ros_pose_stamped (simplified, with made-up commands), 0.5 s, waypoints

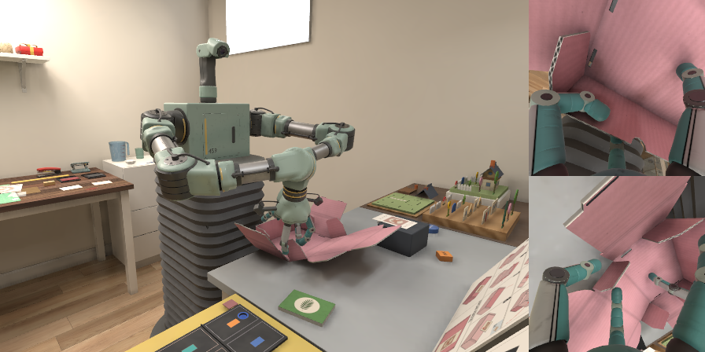R 505 -75 866, -22 16 -96, -41 88 24, 102, tips 0 -34 146, 95 54 130, -29 17 147. L 365 78 826, -16 8 -98, 87 -45 -18, 68, tips 0 92 141, 17 -9 108, -12 -7 146. Base. Camera 1033 -678 1236, -70 67 -22, 69 72 1
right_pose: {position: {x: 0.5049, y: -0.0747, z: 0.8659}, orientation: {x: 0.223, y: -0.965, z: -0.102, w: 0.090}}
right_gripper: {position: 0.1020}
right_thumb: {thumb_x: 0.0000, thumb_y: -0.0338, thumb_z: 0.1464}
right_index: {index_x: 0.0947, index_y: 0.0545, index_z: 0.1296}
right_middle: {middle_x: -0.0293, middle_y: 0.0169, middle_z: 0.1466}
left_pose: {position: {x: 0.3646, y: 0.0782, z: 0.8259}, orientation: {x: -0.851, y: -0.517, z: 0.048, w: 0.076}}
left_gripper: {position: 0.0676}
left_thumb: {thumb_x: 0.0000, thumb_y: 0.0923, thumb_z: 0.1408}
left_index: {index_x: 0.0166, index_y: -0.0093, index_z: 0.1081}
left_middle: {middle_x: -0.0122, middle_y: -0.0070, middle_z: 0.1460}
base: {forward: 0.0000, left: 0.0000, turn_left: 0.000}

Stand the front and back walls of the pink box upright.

right_pose: {position: {x: 0.5055, y: -0.0747, z: 0.8654}, orientation: {x: 0.223, y: -0.965, z: -0.102, w: 0.090}}
right_gripper: {position: 0.0728}
right_thumb: {thumb_x: 0.0000, thumb_y: -0.0076, thumb_z: 0.1451}
right_index: {index_x: 0.0949, index_y: 0.0544, index_z: 0.1298}
right_middle: {middle_x: -0.0110, middle_y: 0.0066, middle_z: 0.1452}
left_pose: {position: {x: 0.3618, y: 0.0815, z: 0.8184}, orientation: {x: -0.850, y: -0.513, z: 0.063, w: 0.105}}
left_gripper: {position: 0.0528}
left_thumb: {thumb_x: 0.0000, thumb_y: 0.0820, thumb_z: 0.1454}
left_index: {index_x: 0.0167, index_y: -0.0093, index_z: 0.1080}
left_middle: {middle_x: -0.0055, middle_y: -0.0030, middle_z: 0.1425}
